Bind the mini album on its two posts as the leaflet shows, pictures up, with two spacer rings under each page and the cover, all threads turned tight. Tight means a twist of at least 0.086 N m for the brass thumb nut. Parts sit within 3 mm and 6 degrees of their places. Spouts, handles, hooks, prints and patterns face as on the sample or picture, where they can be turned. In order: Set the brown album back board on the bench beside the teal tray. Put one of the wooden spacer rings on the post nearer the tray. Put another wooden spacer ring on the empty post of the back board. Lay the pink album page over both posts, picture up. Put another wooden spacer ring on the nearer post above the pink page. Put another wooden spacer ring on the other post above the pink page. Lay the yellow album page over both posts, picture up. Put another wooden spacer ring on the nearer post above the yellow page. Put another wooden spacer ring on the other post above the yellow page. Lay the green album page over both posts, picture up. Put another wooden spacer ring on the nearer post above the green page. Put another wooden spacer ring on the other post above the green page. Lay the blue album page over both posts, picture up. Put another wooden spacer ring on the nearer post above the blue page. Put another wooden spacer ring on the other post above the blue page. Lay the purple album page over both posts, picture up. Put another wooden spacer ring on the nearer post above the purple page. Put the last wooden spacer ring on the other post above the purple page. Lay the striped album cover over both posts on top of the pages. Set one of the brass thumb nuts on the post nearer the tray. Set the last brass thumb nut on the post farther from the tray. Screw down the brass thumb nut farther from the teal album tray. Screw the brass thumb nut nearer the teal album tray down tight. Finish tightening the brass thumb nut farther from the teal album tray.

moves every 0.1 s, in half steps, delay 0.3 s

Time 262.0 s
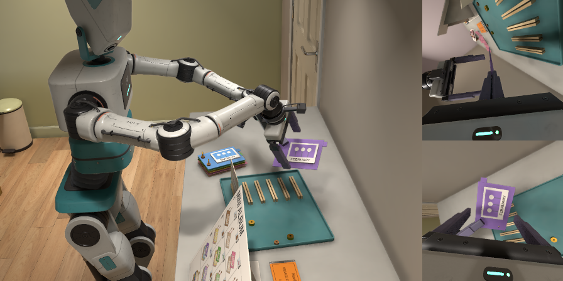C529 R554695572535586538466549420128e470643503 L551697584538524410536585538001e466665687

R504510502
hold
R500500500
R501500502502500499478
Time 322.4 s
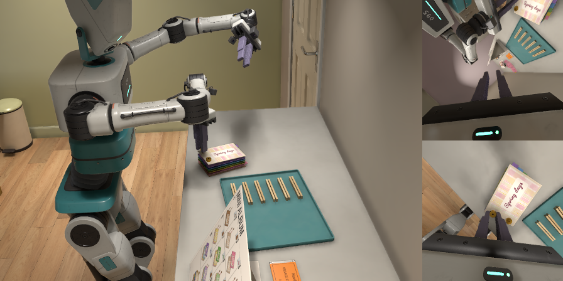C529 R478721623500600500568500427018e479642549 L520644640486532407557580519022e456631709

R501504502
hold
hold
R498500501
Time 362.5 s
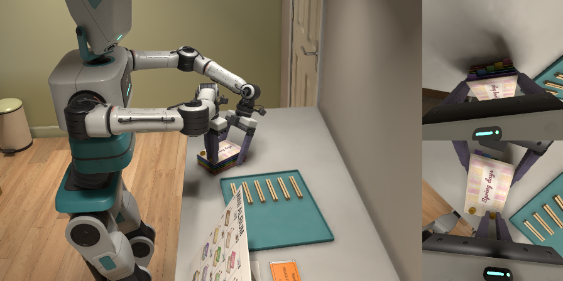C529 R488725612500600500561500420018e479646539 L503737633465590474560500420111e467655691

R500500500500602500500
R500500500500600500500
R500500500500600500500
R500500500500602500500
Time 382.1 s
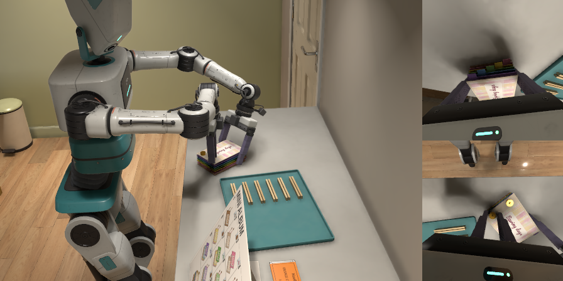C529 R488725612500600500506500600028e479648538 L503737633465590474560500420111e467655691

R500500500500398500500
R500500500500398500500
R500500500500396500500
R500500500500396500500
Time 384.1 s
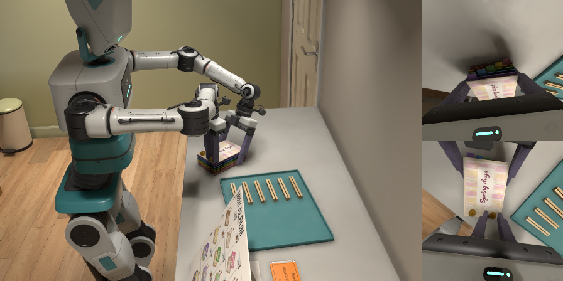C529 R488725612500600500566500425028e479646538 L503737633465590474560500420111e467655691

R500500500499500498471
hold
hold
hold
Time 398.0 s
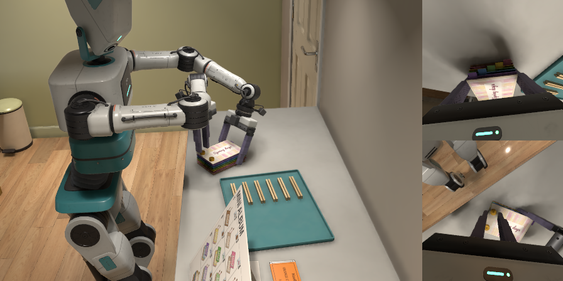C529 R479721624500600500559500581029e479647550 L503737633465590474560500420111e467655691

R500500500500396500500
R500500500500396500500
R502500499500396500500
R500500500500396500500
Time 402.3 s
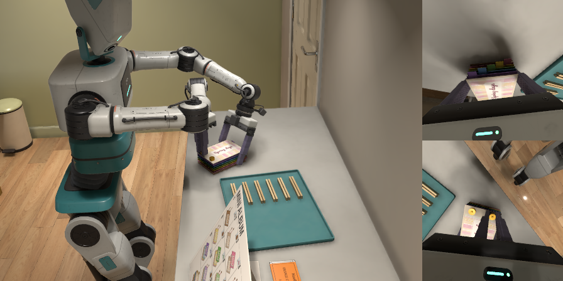C529 R479725625500600500442499581019e478650550 L503737633465590474560500420112e467655690

R499500498500600500511
R500502497498584501500e500496500
R500502497498562501500
R500500500500550500500
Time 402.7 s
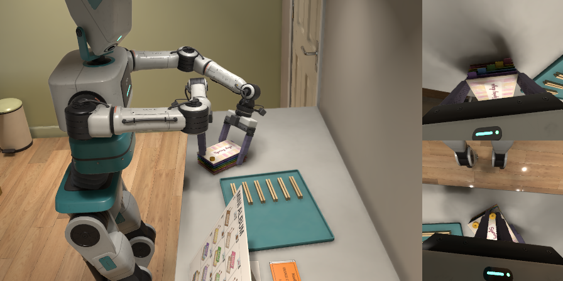C529 R479725625500600501516499599019e478651550 L503737633465590473560500420111e467655691

R498500501500546500500
R500500500500546500500
R500500500498546501500
R500500500498544501500
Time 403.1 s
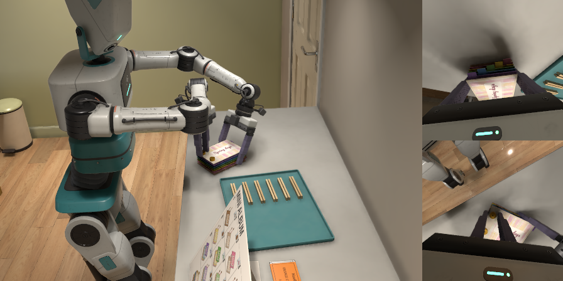C529 R479725625500600500563500578029e478651550 L503737633465590474560500420111e467655691

R500500503500542500500
R500500500502526499500
R500500500500508500500
hold
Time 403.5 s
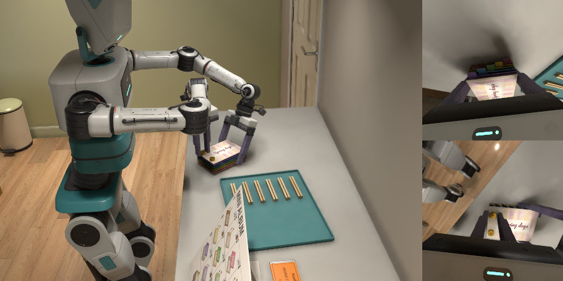C529 R479725625500600500586500551029e478651550 L503737633465590474560500420111e467655691

hold
hold
hold
hold
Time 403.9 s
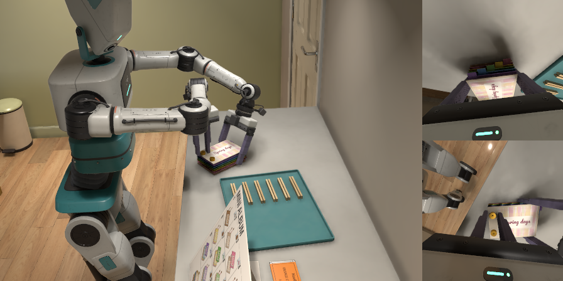C529 R479725625500600500591500541029e478651550 L503737633465590474560500420111e467655691

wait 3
R500482500500500500531 L500500500500500500517
R500466497 L502498499
R503454487 L504486502
R507448471 L508470507
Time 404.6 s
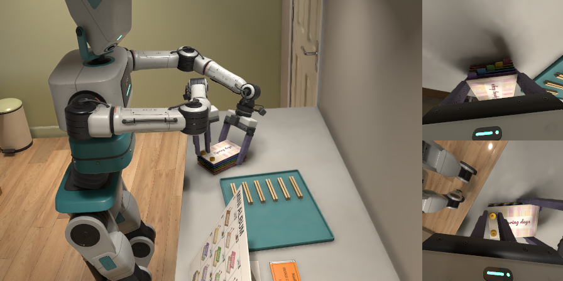C529 R479725625500600500591500541029e478651550 L503737633465590474560500420111e467655691

R516450443 L513448510
R523456420 L517430512
R523464417 L520420515
R519472428 L519420518
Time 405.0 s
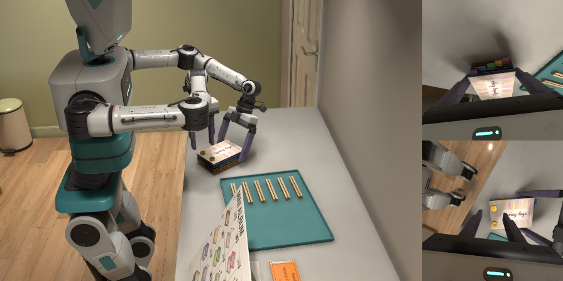C529 R480715620500600500591500541060e479647547 L504732634465590474560500420128e467653691

R513480449 L513432520500500500500
R508486468 L504450525
R504492486 L491466543
L477480567
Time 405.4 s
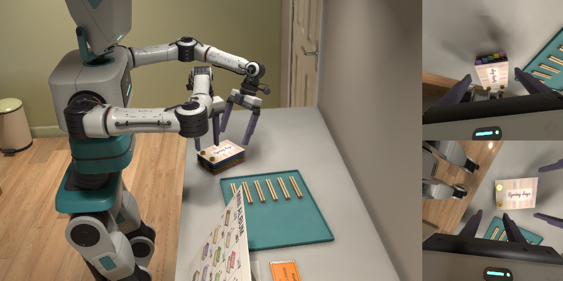C529 R485707604500600500591500541060e479642530 L508715637465590474560500420128e467645692

R500500500 L467490586e461488567
L462498593e451486570
L459502592e450496566
L460502591e446504561
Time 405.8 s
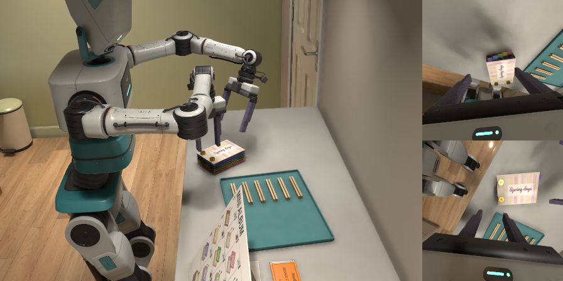C529 R486706601500600500591500541060e478641526 L505709649465590474560500420128e463641699

R501498502 L467498580e454498548
L474496567
L482492548
L490492529
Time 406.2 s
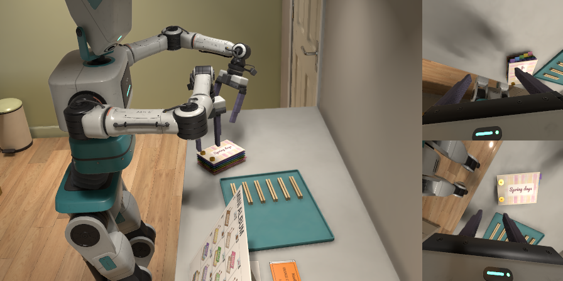C529 R486706601500600500591500541060e478642526 L497709669465590473561500420128e452640714

L496496514
hold
hold
hold
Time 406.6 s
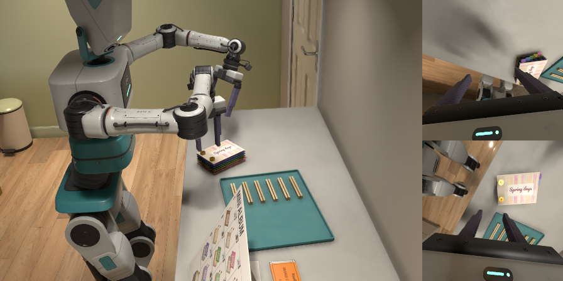C529 R486706601500600500591500541060e478641526 L493707678465590473560500420128e446639720

hold
hold
hold
hold
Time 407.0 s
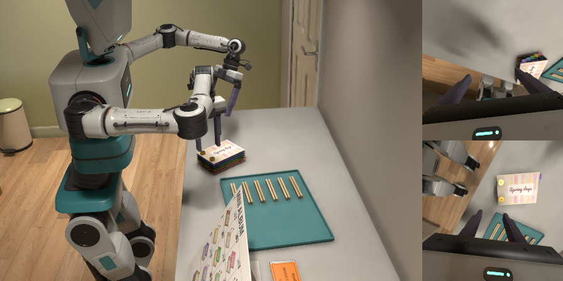C529 R486706601500600500591500541060e478641526 L493707678465590474560500420128e446639720

hold
hold
hold
hold
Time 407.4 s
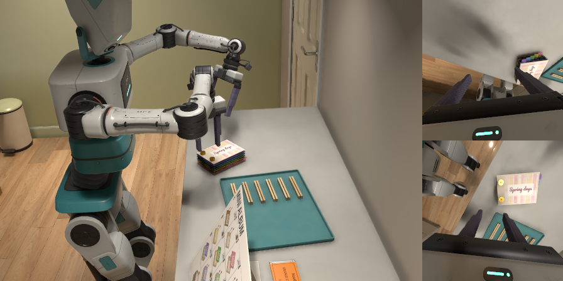C529 R486706601500600500591500541060e478641526 L493707678465590474560500420128e446639720

done
